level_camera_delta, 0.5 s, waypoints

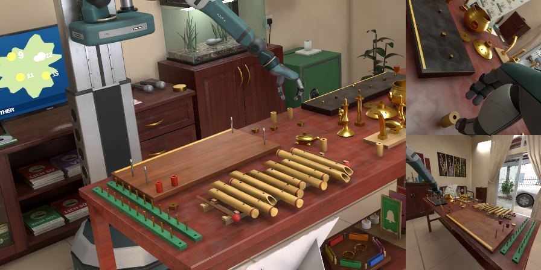R 271 683 2113, 0 100 0, 97 0 -26, 33, tips 15 23 124, 23 71 125, 6 71 125. Base. Camera 1551, -4 36 93, 100 10 0

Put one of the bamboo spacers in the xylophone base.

R499533499500500500501t500500500i500500500m500500500
